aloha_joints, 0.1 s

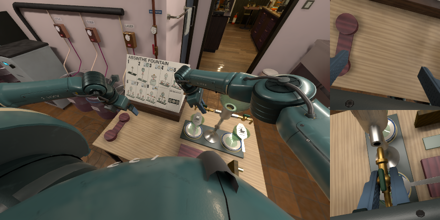R joints 89 -14 -114 47 -93 104 149, 514 -29 229, 0 -61 -79, -100 0 0, 17. L joints 24 86 -35 135 -116 72 51, 366 330 243, 34 0 -94, 0 -100 0, 110. Torso joints 497. Base. Head 20 49. Camera 103 27 642, 62 23 -75, 35 -94 0
[0.419, 1.498, -0.611, 2.358, -2.024, 1.254, 0.888, 1.00, 1.561, -0.242, -1.995, 0.821, -1.620, 1.822, 2.597, 0.15, 0.497, 0.000, 0.000, 0.000, 0.356, 0.850]

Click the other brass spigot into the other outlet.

[0.419, 1.498, -0.611, 2.358, -2.024, 1.253, 0.888, 1.00, 1.563, -0.238, -1.995, 0.824, -1.620, 1.824, 2.589, 0.07, 0.497, 0.000, 0.000, 0.000, 0.356, 0.850]
